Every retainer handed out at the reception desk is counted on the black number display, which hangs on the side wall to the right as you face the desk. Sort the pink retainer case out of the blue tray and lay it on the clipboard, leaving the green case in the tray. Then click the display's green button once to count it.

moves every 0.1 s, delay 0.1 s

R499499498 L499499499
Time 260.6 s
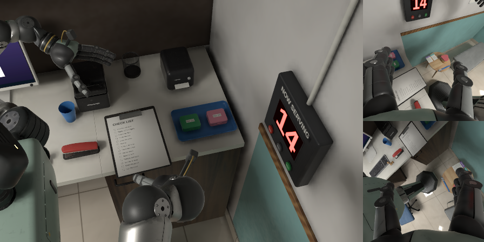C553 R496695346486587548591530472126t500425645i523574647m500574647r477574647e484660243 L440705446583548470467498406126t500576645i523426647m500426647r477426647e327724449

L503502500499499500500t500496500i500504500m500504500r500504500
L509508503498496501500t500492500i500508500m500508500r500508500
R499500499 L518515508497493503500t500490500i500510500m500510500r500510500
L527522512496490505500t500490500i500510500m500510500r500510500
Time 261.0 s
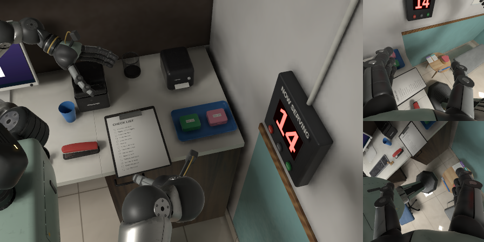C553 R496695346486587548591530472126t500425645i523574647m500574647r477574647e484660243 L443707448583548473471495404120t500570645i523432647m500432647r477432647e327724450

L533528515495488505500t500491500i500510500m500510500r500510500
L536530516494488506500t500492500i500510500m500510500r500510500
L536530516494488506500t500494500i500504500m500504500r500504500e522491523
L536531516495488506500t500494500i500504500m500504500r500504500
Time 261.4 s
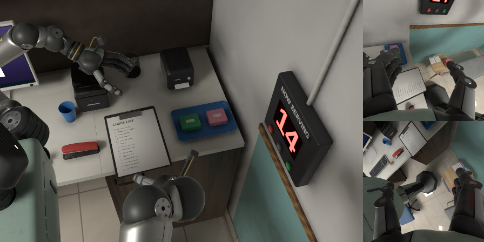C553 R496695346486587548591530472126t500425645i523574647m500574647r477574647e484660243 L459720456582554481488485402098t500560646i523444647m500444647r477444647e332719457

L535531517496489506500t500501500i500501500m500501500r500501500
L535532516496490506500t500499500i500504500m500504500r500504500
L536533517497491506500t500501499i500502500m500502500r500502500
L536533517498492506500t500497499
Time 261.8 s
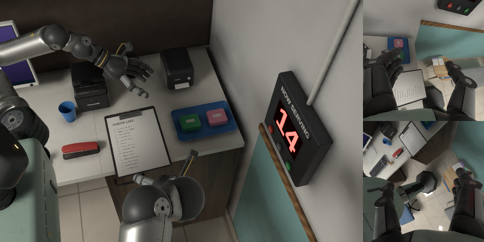C553 R496695346486587548591530472126t500425645i523574647m500574647r477574647e484660243 L475734464579560489504477403093t500558646i523447647m500447647r477447647e344714467

L536533517499493506500t500497500i500501500m500501500r500501500
L536533517500494506500t500491500i500504500m500504500r500504500
L534533516501496505500t500497500i500501500m500501500r500501500
L534534516502497505500t500496500i500502500m500502500r500502500
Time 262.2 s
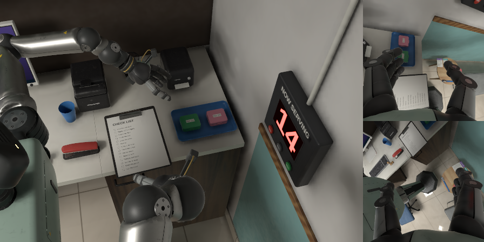C553 R496695346486587548591530472126t500425645i523574647m500574647r477574647e484660243 L491750472574567495515476404086t500553645i523449647m500449647r477449647e361709477

R498499498 L534535516504498505500t500501500i500498500m500498500r500498500
L534534516505500505500
L534535516506501505500
L533536515507502504500
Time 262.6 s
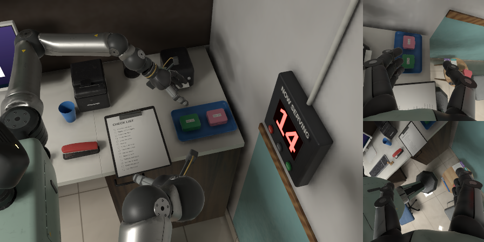C553 R496695346486587548591530472126t500425645i523574647m500574647r477574647e484660243 L508768481568574499518483403087t500553645i523448647m500448647r477448647e384710483

L532537515508503504500
L532537515508503503500e545506500
L529535513509503503500e542503498
L526532511509504503500e540499496
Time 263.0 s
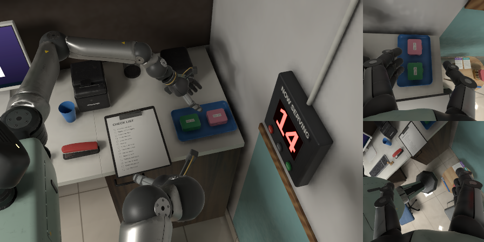C553 R496695346486587548591530472126t500425645i523574647m500574647r477574647e484660243 L520783488564577504514493401087t500553645i523448647m500448647r477448647e398712484

Re501500501 L523531510509504502500e541492494
Re501499501 L523532511509504502500e545488490
L522532512510504502500e545493488
Re501499501 L517525509508503501500e537499488
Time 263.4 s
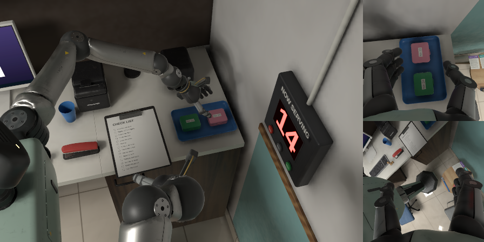C553 R496695346486587548591530472126t500425645i523574647m500574647r477574647e484660243 L531798493561579510508506400087t500553645i523448647m500448647r477448647e415710481

L511517505506502501500e525501491
L505507502
hold
hold
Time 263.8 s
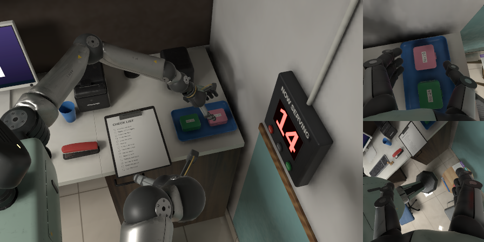C553 R496695346486587548591530472126t500425645i523574647m500574647r477574647e483660243 L536805495560579514505513401087t500553645i523448647m500448647r477448647e426709478

hold
L499499499
hold
L499499498
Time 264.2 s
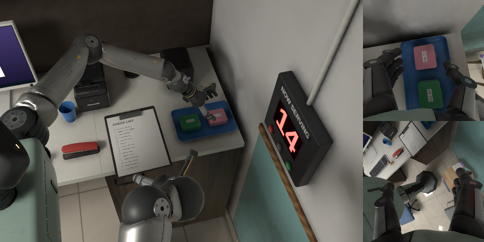C553 R496695346486587548591530472126t500425645i523574647m500574647r477574647e483660242 L536805495560579514505513401087t500553645i523448647m500448647r477448647e426709478

hold
L498498498
hold
hold
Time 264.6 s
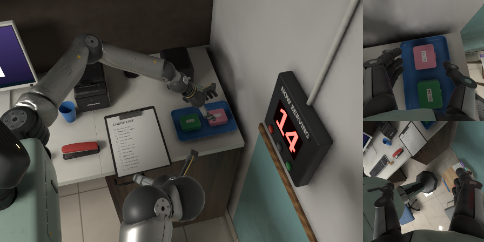C553 R496695346486587548591530472126t500425645i523574647m500574647r477574647e483660243 L535805495560579514505513401087t500553645i523448647m500448647r477448647e426709478

hold
L503506499500501500500
L506514500
L508522500500501500500
L507527500
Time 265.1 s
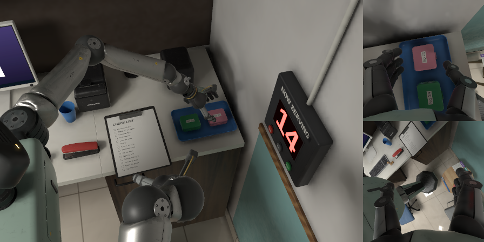C553 R496695346486587548591530472126t500425645i523574647m500574647r477574647e483660243 L537808495560579513504513401087t500553645i523448647m500448647r477448647e428711477

L503526499
L500520499
L499513499
L499508499
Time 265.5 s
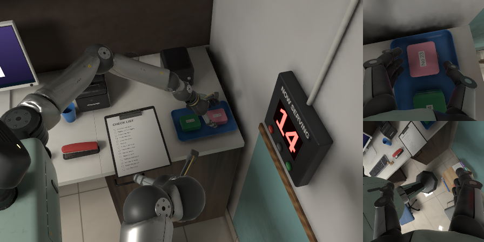C553 R496695346486587548591530472126t500425645i523574647m500574647r477574647e483660243 L539819496560579513504513401087t500553645i523448647m500448647r477448647e434718474

L499504498
hold
hold
Lt500498500i500501500m500501500r500501500
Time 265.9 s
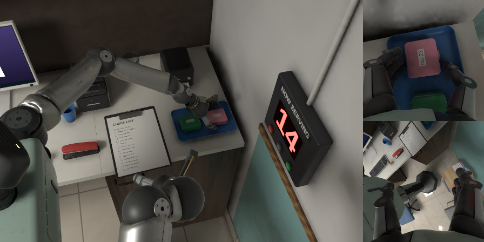C553 R496695346486587548591530472126t500425645i523574647m500574647r477574647e483660242 L539822495560579513504513401087t500553645i523448647m500448647r477448647e435719473

Lt500494500i500505500m500505500r500505500
Lt500491500i500508500m500508500r500508500
Lt500490500i500510500m500510500r500510500
Li500511500m500511500r500511500
Lt500495500i500505500m500505500r500505500
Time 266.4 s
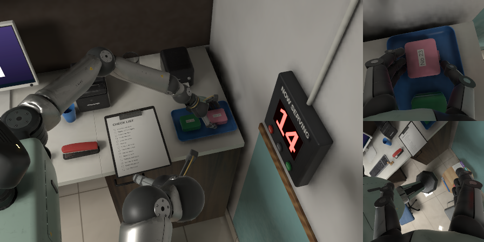C553 R496695346486587548591530472126t500425645i523574647m500574647r477574647e483660242 L539822495560579513504513401073t500546645i523455647m500455647r477455647e435719473

Lt500507500i500505500m500499500r500505500
Lt500503500i500501500m500501500r500501500
Lt500496500i500503500m500504500r500503500
Lt500487499i500506499m500509499r500506499
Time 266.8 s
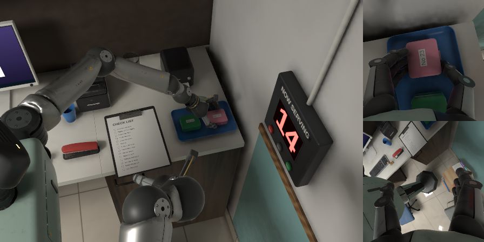C553 R496695346486587548591530472126t500425645i523574647m500574647r477574647e483660243 L539822495560579513504513401073t500547646i523462647m500457647r477462647e435719473

Lt500486498i500507499m500509499r500507499
L499498499t500487498i500507499m500511499r500508499
L499497499t500487498i500506499m500513499r500509499
L499491499
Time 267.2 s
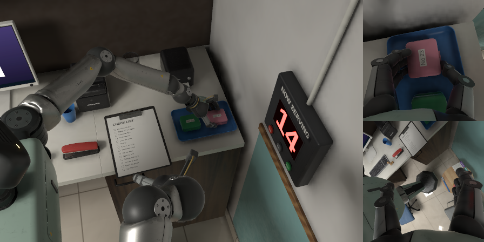C553 R496695346486587548591530472126t500425645i523574647m500574647r477574647e483660243 L539822496560579513504513401067t500543645i523469646m500458647r477463647e435719473

L498483499
L497473498i500501500
L495467497
L494471497
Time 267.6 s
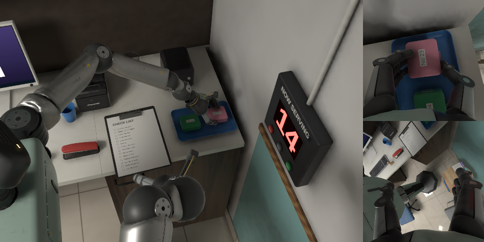C553 R496695346486587548591530472126t500425645i523574647m500574647r477574647e483660243 L539816495560579513504513401067t500543645i523472645m500458647r477463647e432716475

L494479498
L496489498
hold
hold
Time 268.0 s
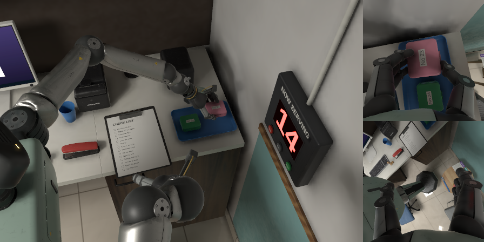C553 R496695346486587548591530472126t500425645i523574647m500574647r477574647e483660243 L536807495560579513504513401067t500543645i523472645m500458647r477463647e427711477

hold
L490498496500499500500
L479497492500496500500
L465496489500494500500
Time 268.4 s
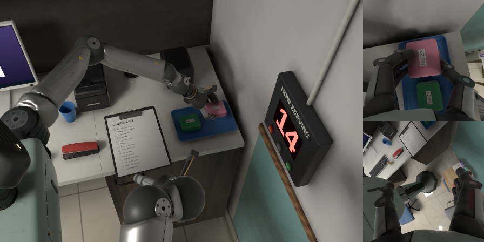C553 R497695346486587548591530472126t500425645i523574647m500574647r477574647e483660243 L535807494560579513504513401067t500543645i523472645m500458647r477463647e426710478

Re501500502 L455495485500492500500e465495511
L450496484500491500500e461498509
L448496483500491500500e459501508
L448497482500490500500e458505505
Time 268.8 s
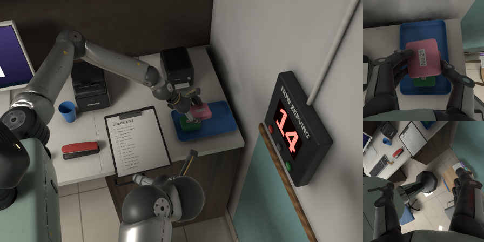C553 R496695346486587548591530472126t500425645i523574647m500574647r477574647e483660243 L514805488558579521517514402067t500543645i523472645m500458647r477463647e405709483

L448498481500490500500e457509504
L447498482500490500500e458508501
L447498483500490500500
L448499483500490500500
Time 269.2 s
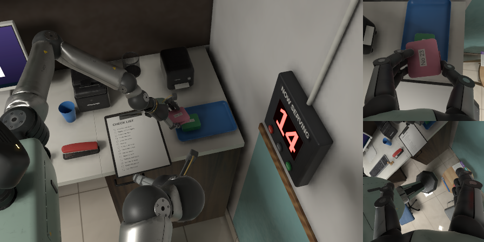C553 R496695346486587548591530472126t500425645i523574647m500574647r477574647e484660243 L491804481554579530532514406067t500543645i523472645m500458647r477463647e385713483

L449503483500491500500
L450508483500491500500
L455513485500491500500
L468521489500493500500
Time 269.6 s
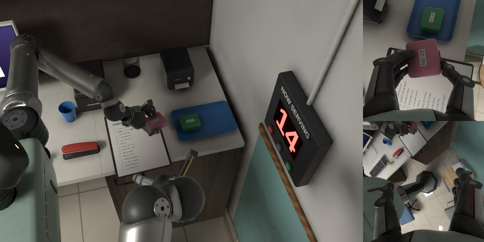C553 R496695346486587548591530472126t500425645i523574647m500574647r477574647e484660243 L472806475550579537544514411067t500543645i523472645m500458647r477463647e373714481

L479528493500495501500
L489527497500497500500
L495523498
L497516499500500500500
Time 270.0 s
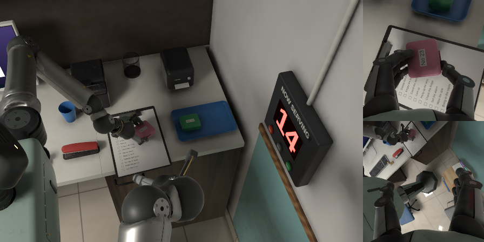C553 R496695346486587548591530472126t500425645i523574647m500574647r477574647e484660243 L462817472546579541551514415067t500543645i523472645m500458647r477463647e373715481

L498510499
L499505498
hold
hold
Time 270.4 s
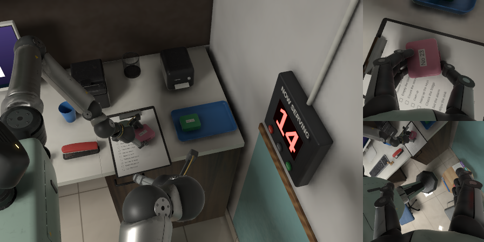C553 R496695346486587548591530472126t500425645i523574647m500574647r477574647e484660243 L461823472546579541551514415067t500543645i523472645m500458647r477463646e377716482

hold
Lt500491499m500510499r500507499
Lt500497500m500503500r500502500
Lt500501500m500499500r500499500
Li500499500
Lt500501500i500498500m500499500r500499500
Lt500501500r500499500
Lt500503500i500496500m500497500r500497500
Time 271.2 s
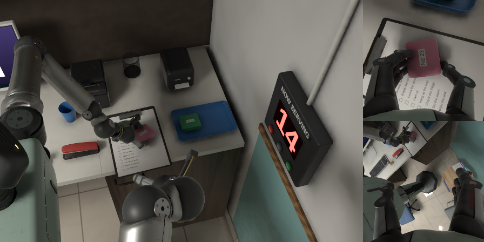C553 R496695346486587548591530472126t500425645i523574647m500574647r477574647e484660243 L461823471546579541551514415071t500545645i523471645m500456647r477461647e377716482

Lt500507500i500489501m500493500r500491500
Lt500509500i500480501m500491500r500488500
Lt500506500i500482501m500494500r500491500
Lt500502500i500489500m500498500r500496500
Lm500501500
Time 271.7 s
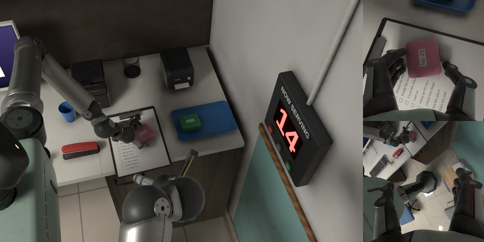C553 R496695346486587548591530472126t500425645i523574647m500574647r477574647e484660243 L461823471546579540551514415086t500552645i523454647m500448647r477451647e377716482

Lm500502500
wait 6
R500500499
R504504504500503498500t500503500i500496500m500496500r500496500e500498502 L499497499
R510510510500506496500t500507500i500493500m500493500r500493500e502498505 L499494499
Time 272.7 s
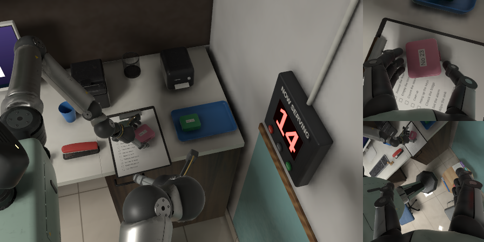C553 R497695347487587548591529472126t500425645i523574647m500574647r477574647e484660243 L461823471546579540551514415084t500552645i523450646m500450647r477450647e377716482

R518517518500510494500t500510500i500490500m500490500r500490500e507500511 L499490499
R526523525501513492500t500510500i500490500m500490500r500490500 L499486499
R530526529501515491500t500509499i500490499m500490499r500490499 L499481499
R531527530501516491500t500507499i500490499m500490499r500490499 L499478499
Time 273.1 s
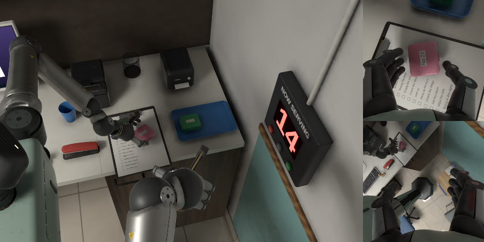C553 R507704356503587549588521457108t500436646i523561647m500561647r477561647e486660248 L461818471546579540551514415084t500552645i523450646m500450647r477450647e374715481

R531527530501516490500t500506500i500490500m500490500r500490500 L498476497e484500496
R533527530501517490500t500506500i500496500m500496500r500496500 L497475496e484502495
R534526530501517490500t500508500i500496500m500496500r500496500 L495474495
R534526530500517490500t500501500i500497500m500497500r500497500 L493475494
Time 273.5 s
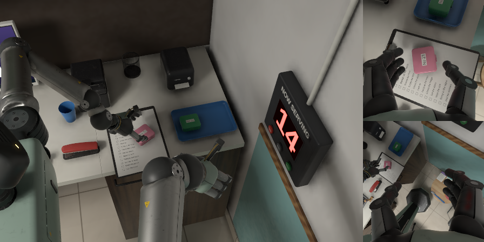C553 R523718372530585545575508435090t500444645i523551647m500551647r477551647e494660266 L460806470547579541551513415084t500552645i523450646m500450647r477450647e364715478

R534526530500516490500t500512501i500490500m500490500r500490500 L492478493
R535526530501516490500t500500499i500499500m500499500r500499500 L492480493
R537525530501517489500t500503499i500502500m500502500r500502500 L493483492
R535523527501516490500e501508554 L493486494
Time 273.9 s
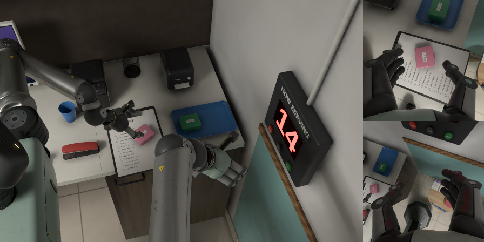C553 R538728384548580536560499420080t500448645i523547647m500547647r477547647e497661282 L457798468546579541551514415084t500552645i523450646m500450647r477450647e360714476

R527518521501513492500 L492490500501499500500e490512494
R520512515500509493500 L493494502e486527490
R517510512500508494500 L497496498e491536490
R516510511501507495500 L502499492499501500500e499537492
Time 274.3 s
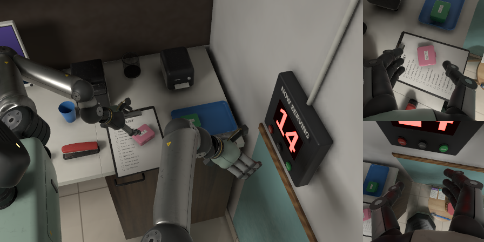C553 R550735393563573526545493411083t500449645i523550647m500550647r477550647e496665301 L455794468546579542552514416084t500552645i523450646m500450647r477450647e355720473

R515509510501506496500 L504500492e504522497
R514508508500506496500
R507504504
hold
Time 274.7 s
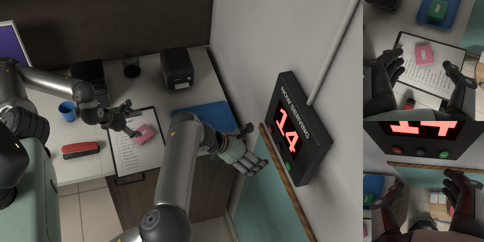C553 R556739398569570521536492407083t500449645i523550647m500550647r477550647e495669312 L456795466546579541552513415084t500552645i523450646m500450647r477450647e355730471

hold
L499498498
hold
hold
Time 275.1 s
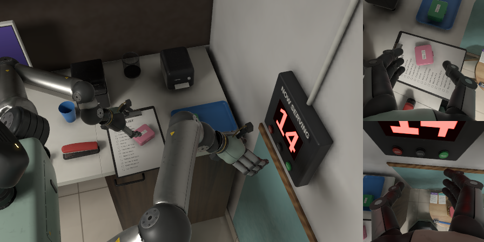C553 R556739398569569521536492407083t500449645i523550647m500550647r477550647e495669312 L455795466546579541552513415084t500552645i523450646m500450647r477450647e355730471

hold
R499499498
hold
R499498497
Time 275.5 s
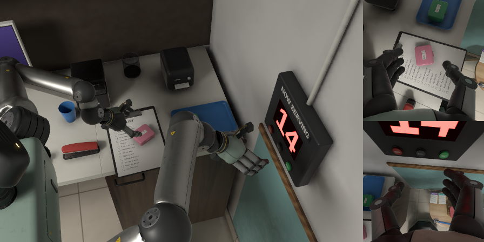C553 R556739398569569521536491407083t500449645i523550647m500550647r477550647e495669312 L456795467546579540552513415084t500552645i523450646m500450647r477450647e355730472

hold
hold
R503503498
R508508498
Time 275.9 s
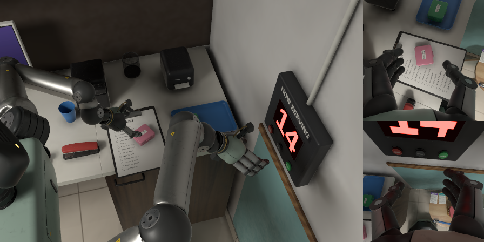C553 R556739398569569521536492407083t500449645i523550647m500550647r477550647e495669312 L456795466546579541552513415084t500552645i523450646m500450647r477450647e355730472

R514514498
R519519499
R522519499
R522515500
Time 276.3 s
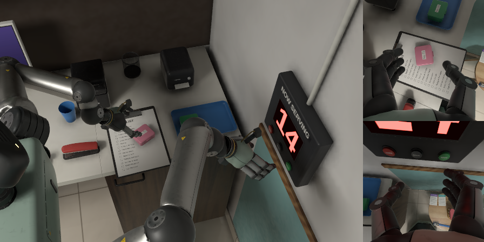C553 R564746398569570520536491407083t500449645i523550647m500550647r477550647e497674313 L456795467546579541552513415084t500552645i523450646m500450647r477450647e356730472

R519508501
R515503502
R511500501
R508499500
